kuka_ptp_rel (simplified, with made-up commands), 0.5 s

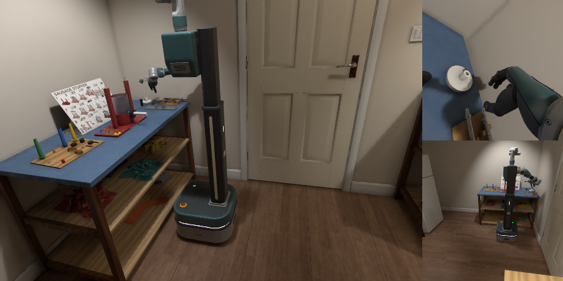R joints 20 57 -30 93 3 -76 67, 543 -491 871, 3 -38 -92, 72 -64 29, 40, tips 15 19 124, 24 74 126, 6 75 125, -10 40 66, -21 39 60. Torso joints 738. Base. Camera -497 1334 1349, 28 -86 -43, -96 -27 -7

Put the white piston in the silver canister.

PTP_REL {A1 18.38, A2 -16.67, A3 4.81, A4 -29.98, A5 3.17, A6 -4.12, A7 4.79}
GRIP(40.3)
